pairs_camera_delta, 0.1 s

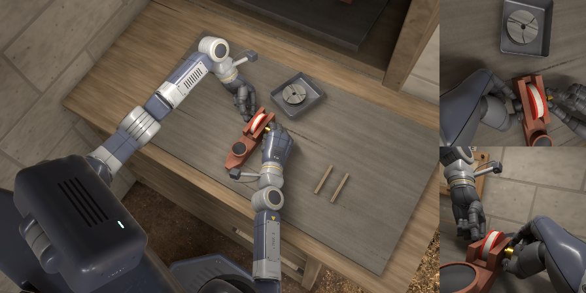R 146 -49 1238, -2 -45 89, 34 -84 -41, 14, tips 15 24 124, 15 63 126, 6 43 74, -10 40 66, -21 39 59. L 90 -92 1270, 17 98 13, -53 20 -83, 13, tips 15 -26 124, 15 -64 125, 7 -44 72, -10 -40 63, -21 -39 57. Base. Camera 1165, -14 -43 -89

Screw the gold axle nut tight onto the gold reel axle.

R: position x=+1 y=-1 z=-1 rotation rx=-4.4 ry=-2.9 rz=+2.1 grip=-14 thumb thumb_x=+1 thumb_y=+12 thumb_z=-3 index index_x=+2 index_y=-10 index_z=-4 middle middle_x=+0 middle_y=+0 middle_z=-3 ring ring_x=+0 ring_y=+0 ring_z=-3 little little_x=+1 little_y=+0 little_z=-3 | L: position x=+0 y=+0 z=+1 rotation rx=+4.5 ry=+2.5 rz=-1.9 grip=-13 thumb thumb_x=+1 thumb_y=-14 thumb_z=-4 index index_x=+2 index_y=+14 index_z=-5 middle middle_x=+0 middle_y=+0 middle_z=-3 ring ring_x=+0 ring_y=+0 ring_z=-3 little little_x=+1 little_y=-1 little_z=-3 | base forward=+0 left=+0 turn_left=+0.0
